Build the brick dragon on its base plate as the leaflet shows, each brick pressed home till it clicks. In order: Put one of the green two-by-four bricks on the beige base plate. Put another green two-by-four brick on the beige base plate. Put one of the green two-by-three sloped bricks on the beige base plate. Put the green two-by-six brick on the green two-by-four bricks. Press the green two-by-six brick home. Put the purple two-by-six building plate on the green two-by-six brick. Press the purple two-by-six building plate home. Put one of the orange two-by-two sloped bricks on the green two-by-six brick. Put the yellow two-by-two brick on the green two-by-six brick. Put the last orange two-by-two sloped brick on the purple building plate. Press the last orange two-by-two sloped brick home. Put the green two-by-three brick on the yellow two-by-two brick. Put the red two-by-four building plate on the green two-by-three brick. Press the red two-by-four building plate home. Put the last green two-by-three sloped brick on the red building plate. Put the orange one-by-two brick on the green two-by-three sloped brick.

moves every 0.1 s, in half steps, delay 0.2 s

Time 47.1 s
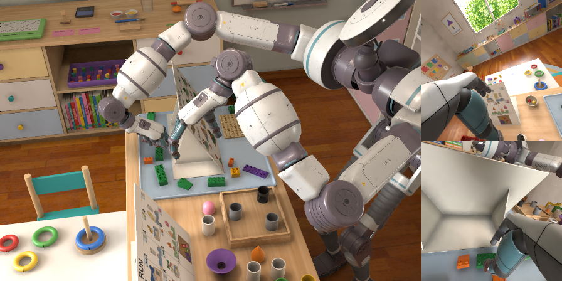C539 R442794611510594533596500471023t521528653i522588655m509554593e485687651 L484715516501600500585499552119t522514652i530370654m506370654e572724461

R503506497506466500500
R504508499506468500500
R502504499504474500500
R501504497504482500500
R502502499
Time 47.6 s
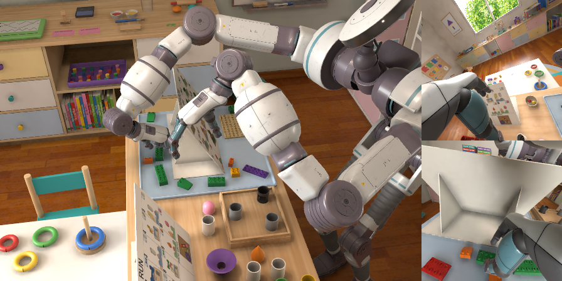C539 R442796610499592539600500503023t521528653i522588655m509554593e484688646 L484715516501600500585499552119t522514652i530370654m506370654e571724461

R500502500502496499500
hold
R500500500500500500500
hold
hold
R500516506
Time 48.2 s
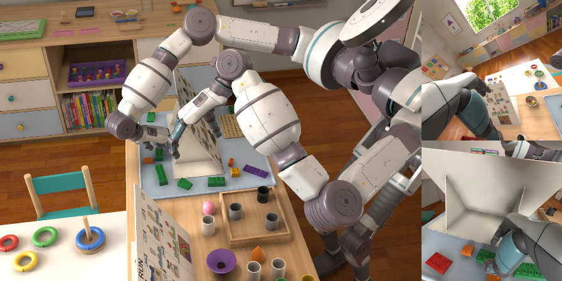C539 R442796610497591541600500509023t521528653i522588655m509554593e484687643 L484715516501600500585499552119t522514652i530370654m506370654e571724461

R500532511
R499540509
R496536501
R499528498
R502518499
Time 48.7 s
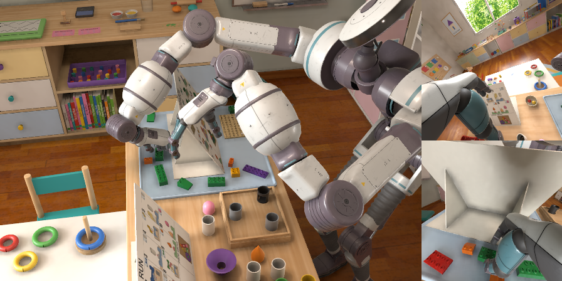C539 R442801612497591541600500509023t521528653i522588655m509554593e484690643 L484715516501600500585499552119t522514652i530370654m506370654e572724461

hold
R500504500
hold
Rt500499500
R500500500
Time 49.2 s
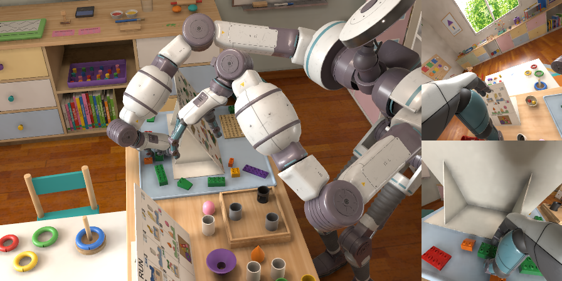C539 R442806611496591541600500509023t522528653i522588655m509554593e483693641 L484715516501600500585500552119t522514652i530370654m506370654e572724461

R501496502
R499490503
hold
hold
hold
hold
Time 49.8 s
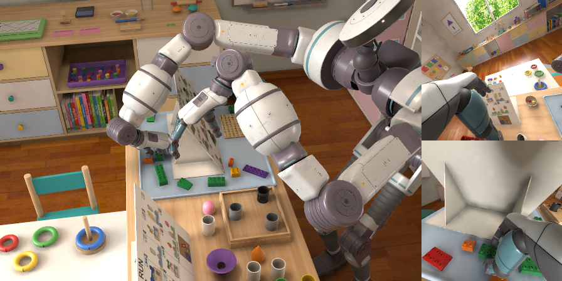C539 R442804612496591541600500509024t522527653i522588655m509554593e483692642 L484715516501600500585499552119t522514652i530370654m506370654e571724461

Rt500503500i500497500
Rt500505500i501496500
Ri501496500
Rt499504500i500496500
Rt500504500i500496500
Ri500496500
Rt500499500i500499500
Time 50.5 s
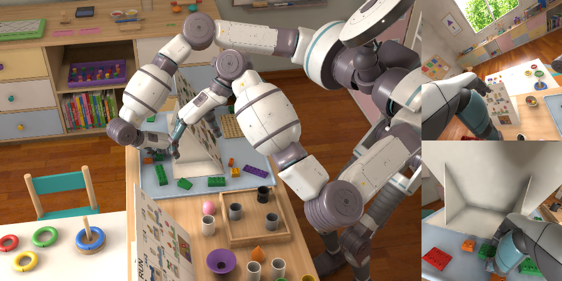C539 R442804612496591541600500509017t522532653i523584655m509554593e483692642 L484715516501600500585499552119t522514652i530370654m506370654e571724461

Rt500506499i501494499m500500498
Rt501513497i502488497m500499496
Rt501517495i502484495
Rm500500496
Rt502517495i503483495m500500496
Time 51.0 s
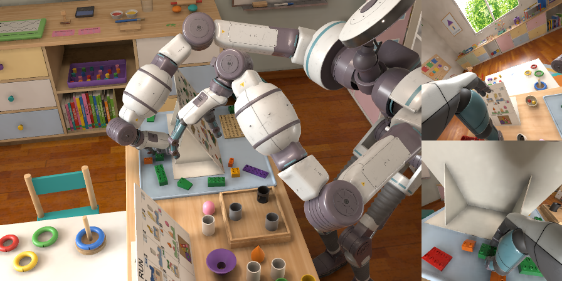C539 R442804612496591541600500509013t521534653i523581655m509554590e483692642 L484715516501600500585499552119t522514652i530370654m506370654e571724461

Rt502517496m500500496
Rm500500496
Rm500500496
R500488500500502500500e502496510
R500470500500506500500m500500496e503492518
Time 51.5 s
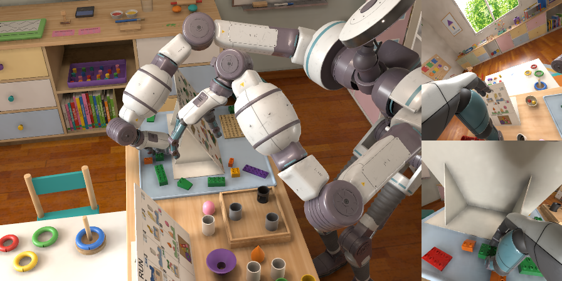C539 R442804612496591541600500509012t521535653i524581654m509554584e483692642 L484715516501600500585499552119t522514652i530370654m506370654e571724461

R498444505500512500500e507474525
R499424513500518500500 L501504502500500500500
R495398519498522501500t503517496m500502498 L500496500
R497392527499524498500
R495390532501526497500
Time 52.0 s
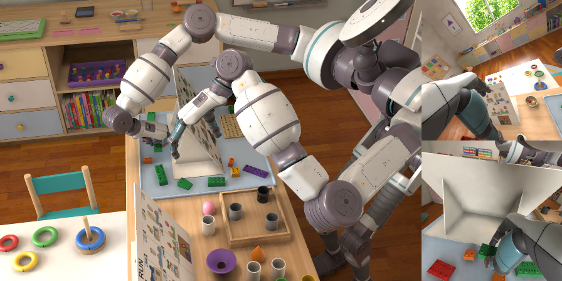C539 R442791613500591540600501499013t521535653i524581654m509554580e485687647 L483715516500600500585500552119t522514652i530370654m506370654e572724461

R493390533502526499500e521462554
R493392537500526500500e522464556
R494392541499526498500
R499394543501526497500
R505396545502526499500
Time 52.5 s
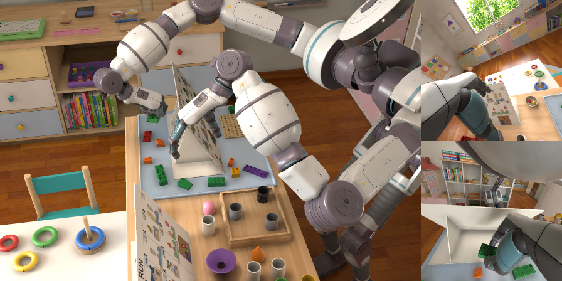C539 R441762622509592539597500476013t522535653i524581654m509556578e490674661 L484715516500600500585500552119t522514652i530370654m506370654e572724461

R516400552502526499500
R529406558499528498500e542472580
R546420564499528498500e549484599
R565440567501528497500
R580462568502526499500
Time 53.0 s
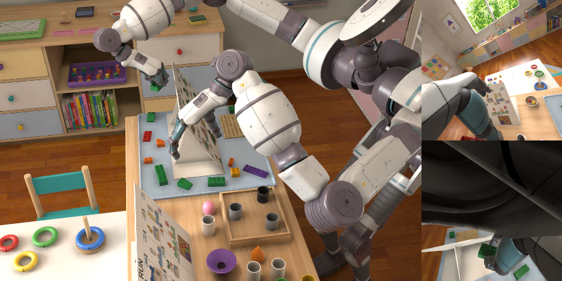C539 R446735634519592535588500453013t522535653i524581654m509556578e499665677 L484715516500600500585500552119t522514652i530370654m506370654e572724461

R591484564500524500500
R595506558499522498500e572554626
R595524551499522496500e568582620
R584536545501520497500e559598602
R564542533501518497500
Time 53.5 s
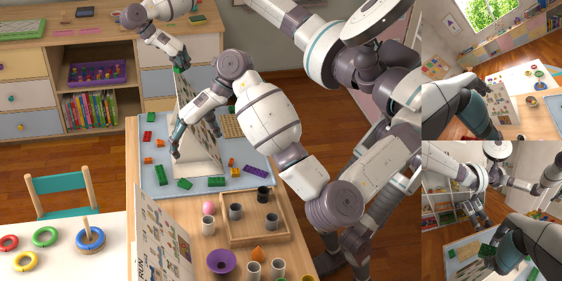C539 R468730650526592530576500435013t522535653i524581654m509556578e517669709 L484715516500600500585500552119t522514652i530370654m506370654e572724461

R552542525499516498500
R547542521499516498500
R543546518499516498500
R538550515499516498500e528660523
R535550514499516498500e534634515
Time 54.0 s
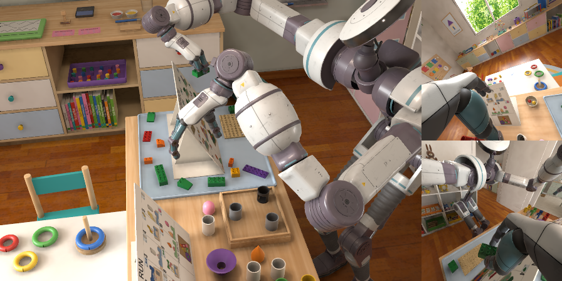C539 R485740658531592526565500424013t522535653i524581654m509556578e530698731 L484715516500600500585500552119t522514652i530370654m506370654e572724461

R541558516501518497500e546618514
R547574516501522497500
R552594518501526497500
R550602517499526498500
R546606514500526500500
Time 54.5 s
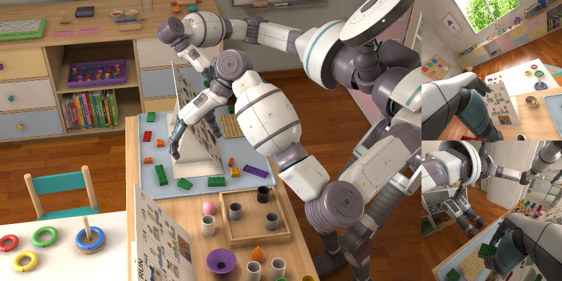C539 R496757661536591520550499414013t522535653i524581654m509556578e541737735 L484715516500600500585500552119t522514652i530370654m506370654e572724461

R545604511500528500500
R545602511500528500500
R540598510500526500500
R536592510500522500500e586536506
R529576508498518501500e569492523
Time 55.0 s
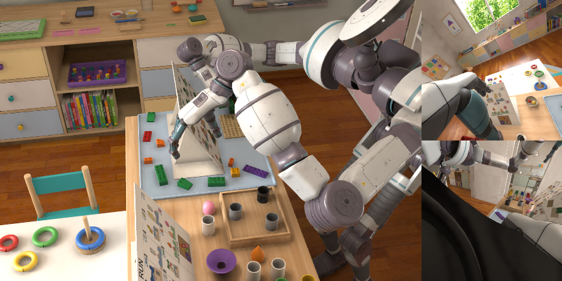C539 R509784665540591510527499404013t522535653i524581654m509556578e565766735 L484715516500600500585500552119t522514652i530370654m506370654e572724461

R519556505499512503500e546464531
R510530503501506502500t503517496i501484496e523462526
R502512499e508474516
Re500488506
hold
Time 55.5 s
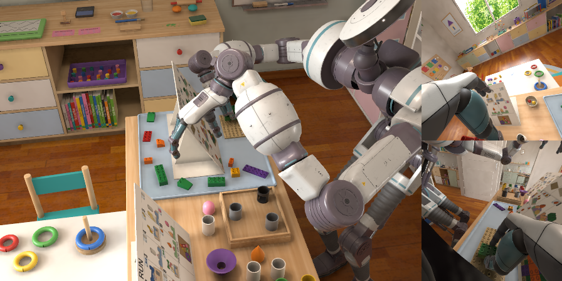C539 R514799666541591505515499401013t522535653i523581655m509556578e581765740 L484715516500600500585500552119t522514652i530370654m506370654e572724461

hold
hold
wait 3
R500506500498500501500e502490506
R500510500e501484508
R501510502e498474511
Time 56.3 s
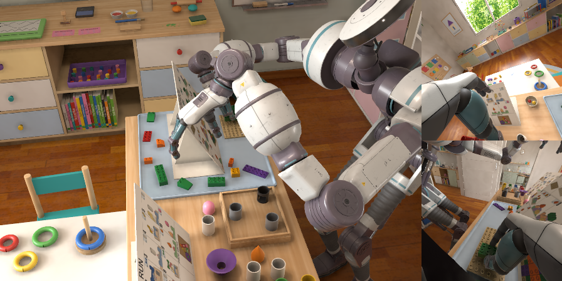C539 R514800666540591505515499401013t523535653i523582655m509556578e580763740 L484715516500600500585500552119t522514652i530370654m506370654e572724461

R500506500e497478510
R500506500e498486505
R500506500
hold
hold
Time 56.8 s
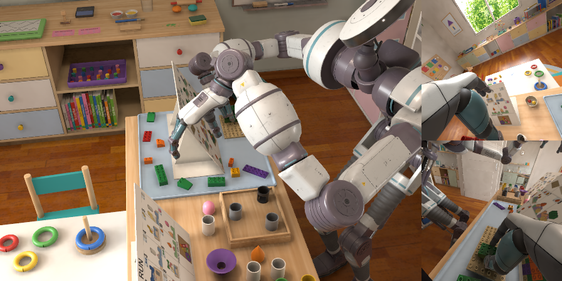C539 R514802666540591504515498401013t523535653i523582655m509556578e580758743 L484715516500600500585500552119t522514652i530370654m506370654e572724461

R500510500t501520494i503479494m500500501
R500514500t503532489i506468488
R500518500t503535487i506465486
R501522502t503536486i506464485
R503526501t501536486
R504526500
